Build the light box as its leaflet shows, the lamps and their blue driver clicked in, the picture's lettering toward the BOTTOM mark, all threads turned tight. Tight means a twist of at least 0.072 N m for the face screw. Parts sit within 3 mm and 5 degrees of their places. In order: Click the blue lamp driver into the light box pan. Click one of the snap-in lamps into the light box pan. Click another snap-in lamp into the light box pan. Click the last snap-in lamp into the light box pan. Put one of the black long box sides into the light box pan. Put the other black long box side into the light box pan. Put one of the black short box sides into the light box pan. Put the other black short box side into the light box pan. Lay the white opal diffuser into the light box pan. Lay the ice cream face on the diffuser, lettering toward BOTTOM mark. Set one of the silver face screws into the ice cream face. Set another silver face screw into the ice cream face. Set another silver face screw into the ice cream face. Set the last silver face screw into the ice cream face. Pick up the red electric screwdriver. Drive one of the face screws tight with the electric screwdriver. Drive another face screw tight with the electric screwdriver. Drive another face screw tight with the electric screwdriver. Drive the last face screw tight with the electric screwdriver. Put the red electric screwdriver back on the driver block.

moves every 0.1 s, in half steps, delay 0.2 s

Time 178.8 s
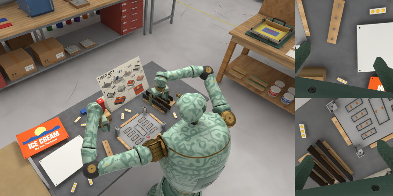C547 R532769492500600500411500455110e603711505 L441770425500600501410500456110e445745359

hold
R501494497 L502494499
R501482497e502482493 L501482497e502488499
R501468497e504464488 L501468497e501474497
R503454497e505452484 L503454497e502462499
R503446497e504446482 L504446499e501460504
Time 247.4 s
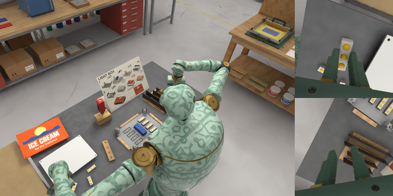C547 R557751498500600500400500500025e628702507 L406801358500600500422500562017e444716305

hold
hold
hold
hold
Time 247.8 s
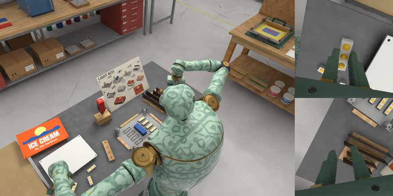C547 R557751498500600500400500500025e628702507 L405801358500600500422500563017e444716305

L514474523
L531452547
L548466572500502500500
L557498588500504500500
L562514595
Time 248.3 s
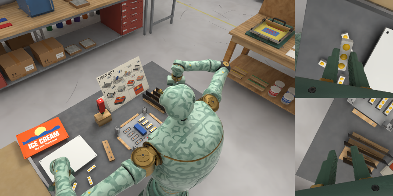C547 R556751498500600500400500500025e628702507 L408797362500600500422500563017e444715305

L562514595502502499500
L564514596502504499500
L564514596e461504585
L562512595e466506592
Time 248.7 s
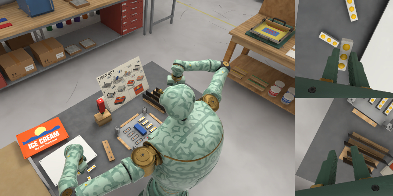C547 R556751498500600500400500500025e628702507 L421798382499600499423500564017e437717316

L562512595502504499500e473512594
L564514595e478512603
L564514595e485514604
L562512595500502500500
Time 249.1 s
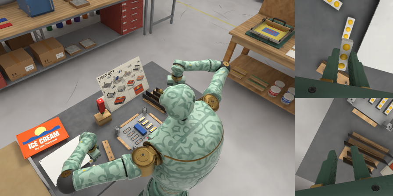C547 R557751498500600500400500500025e628702507 L434801402500600499425500566017e430719336

L562512595500504500500
L561514593502504499500
L561514593
L562514595502502499500
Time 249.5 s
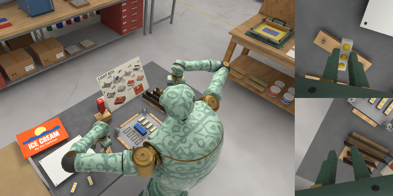C547 R557751498500600500400500500025e628702507 L447804422500600499426501567017e428722359

L563512597503504501500
L563512597503504501500
L562512595
L561514593502502499500
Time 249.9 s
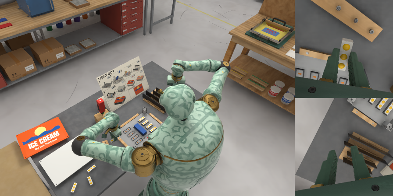C547 R557751498500600500400500500025e628702507 L461807442500600499427501569017e433726381

L558516590502504499500
L548528572
L532540550
L515530525
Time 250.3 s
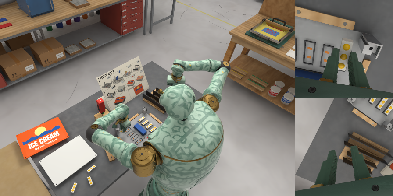C547 R557751498500600500400500500025e628702507 L474810462500600499429501570017e446731401

L503510508
hold
hold
hold
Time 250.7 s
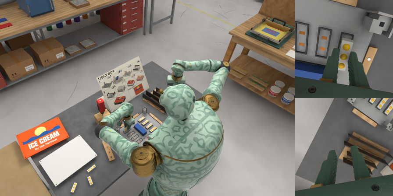C547 R557751498500600500400500500025e628702507 L479816469500600500429500571017e453735407

hold
L500516500500502500500
L501530502
L503528501
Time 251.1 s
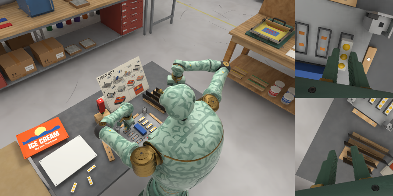C547 R557751498500600500400500500025e628702507 L478816469500600500429500571017e453735407

L500518500
L499512498
L499510498
L500506500
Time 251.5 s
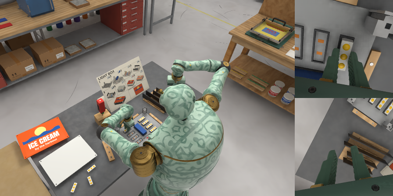C547 R557751498500600500400500500025e628702507 L479821469500600499430500571017e455739407

hold
hold
L500512500
L500516500
L499522498
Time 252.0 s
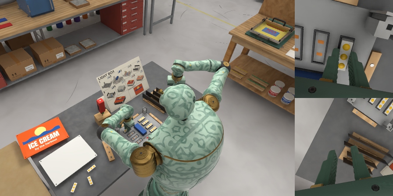C547 R557751498500600500400500500025e628702507 L478822469500600499430500571017e455739407

L500524500
L499526498
hold
hold
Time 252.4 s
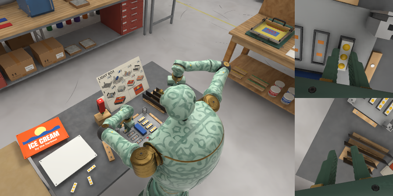C547 R557751498500600500400500500025e628702507 L479822469500600500430500571018e456740407

L499508498500500500500e501496502
L499498498
L500494500
hold
hold
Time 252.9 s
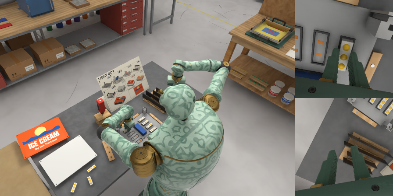C547 R557751498500600500400500500025e628702507 L479822469500600500430500571017e455739408

L500496500500500500510
L500498500500500500508
hold
hold
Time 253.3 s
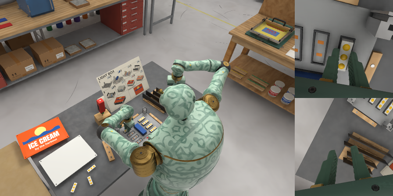C547 R557751498500600500400500500025e628702507 L479822469500600500430500571021e455739408

hold
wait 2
L499454498500500500511
L497410497
L483400480
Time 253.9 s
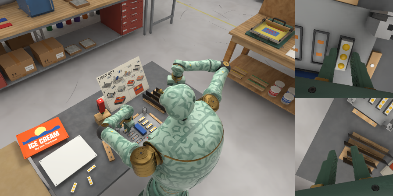C547 R557751498500600500400500500025e628702507 L479822469500600500430500571025e455739408

L470418455
L452450432
L439478415
L434494406
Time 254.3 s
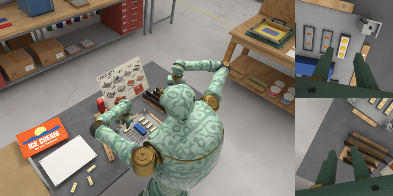C547 R557751498500600500400500500025e628702507 L476804465500600501430499571036e446727403

L434498404498502501500
L434500404
L434500404
L433500402
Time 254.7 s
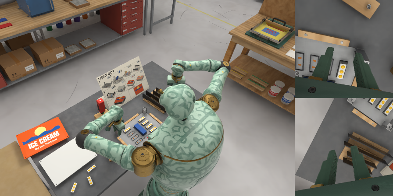C547 R557751498500600500400500500025e628702507 L462801447499600501430499572036e434724384

L434500404
L434500404
L434500406
L434500406
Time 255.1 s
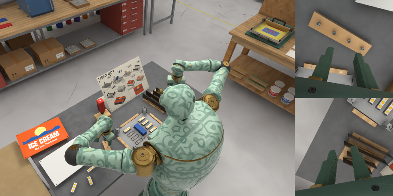C547 R557751498500600500400500500025e628702507 L448801427499600501431499572036e428722362

L436500405497502499500
L436502405
L438510409e518488422
L450540428
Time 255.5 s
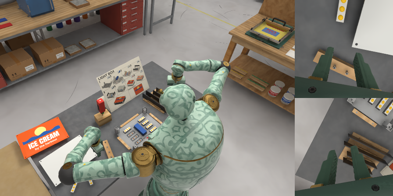C547 R557751498500600500400500500025e628702507 L434801408500600500431500572036e429721340

L466566448
L482552472
hold
L500500500
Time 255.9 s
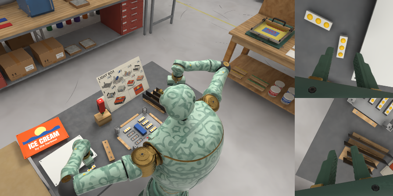C547 R557751498500600500400500500025e628702507 L424809392500600500431500573036e432722329

hold
hold
hold
L518520515500496500500
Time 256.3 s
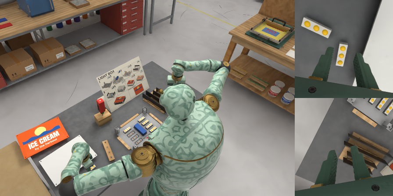C547 R557751498500600500400500500025e628702507 L423812391500600500431500572036e432722328

L531542528502492499500
L525550523
L510544509
L503528501
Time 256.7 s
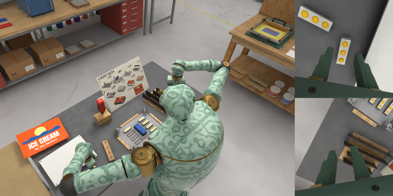C547 R557751498500600500400500500025e628702507 L427818395500600500429500570036e431725332

L502512499
L502504499
hold
hold
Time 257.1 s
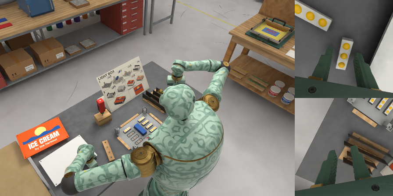C547 R557751498500600500400500500025e628702507 L427823395500600500428500570036e431728335

hold
L500498500500500500464
hold
hold
hold
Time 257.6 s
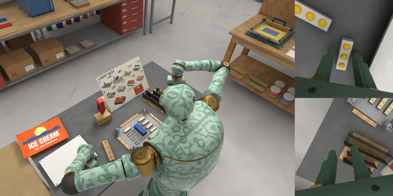C547 R557751498500600500400500500025e628702507 L427823395500600500429500570017e431728335

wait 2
L503454501
L508416510
L532430538
L559468567e486494558
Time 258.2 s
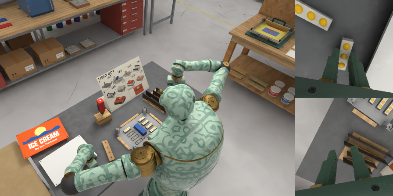C547 R556751498500600500400500500025e628702507 L427820395500600501429500570017e431727334

L573492583e484504584
L576498586
L575498584
L574498582
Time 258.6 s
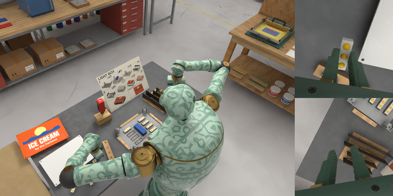C547 R557751498500600500400500500025e628702507 L437810407500600500429500570017e429724343

L575500584502502499500
L576500586
L576500586
L575498584
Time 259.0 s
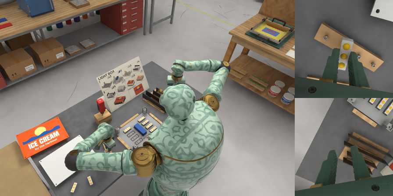C547 R557751498500600500400500500025e628702507 L453811425500600500429500570017e429727363

L573498583
L573500583
L575500584
L571502579502502499500
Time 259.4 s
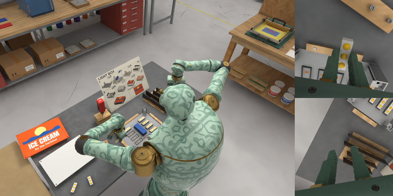C547 R557751498500600500400500500025e628702507 L471811445500600500429500571017e438731390

L560518564
L540532543
L520526523
hold
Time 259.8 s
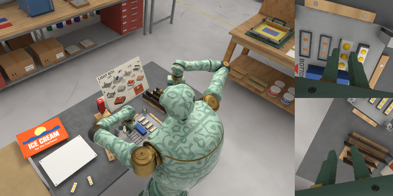C547 R557751498500600500400500500025e628702507 L484812459501600499430501571017e447733402

hold
hold
hold
hold
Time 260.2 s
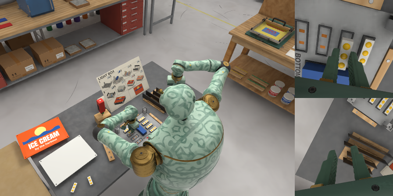C547 R557751498500600500400500500025e628702507 L486816462501600500430500571017e451736404

L499516498
L499530498501500502500
L499530498
L500518500
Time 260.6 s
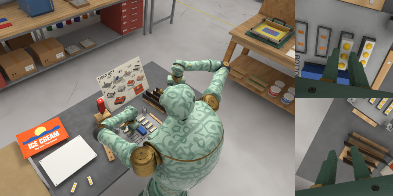C547 R557751498500600500400500500025e628702507 L486818462501600500430500571017e451737404

L499512498
L499510498
hold
hold
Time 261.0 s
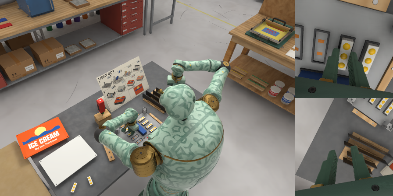C547 R557751498500600500400500500025e628702507 L486822462500600501430500571017e452740404

hold
L500512500
L500516500
L499522498
L500524500
L499526498
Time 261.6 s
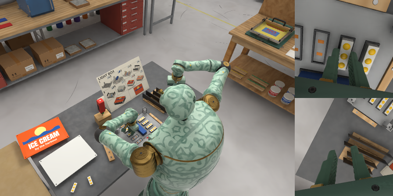C547 R557751498500600500400500500025e628702507 L486822462500600500430500571017e453740404

hold
hold
hold
L499508498
L499498498
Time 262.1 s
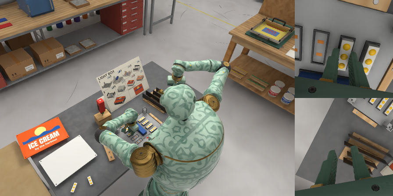C547 R557751498500600500400500500025e628702507 L486822462500600501430499571017e453741404

L500496500e497490503
L500494500
hold
hold
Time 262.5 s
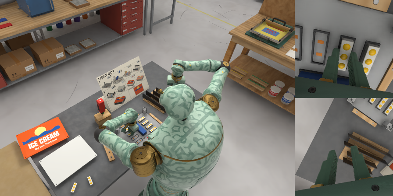C547 R557751498500600500400500500025e628702507 L486822462500600501430499571017e452740404

L500496500500500500510
L501498497500500500508
L501500497
hold
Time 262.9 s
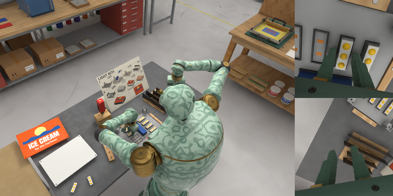C547 R557751498500600500400500500025e628702507 L486822462500600501430499571027e452739405

hold
hold
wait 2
L499456496500494500511
L492418488500486500500
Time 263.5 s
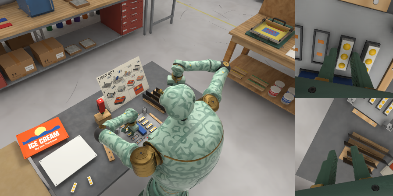C547 R557751498500600500400500500025e628702507 L486822462500600501430499571025e452740405

L473432458500476500500
L456470426499466498500
L444492409497462499500
L439498402498462501500
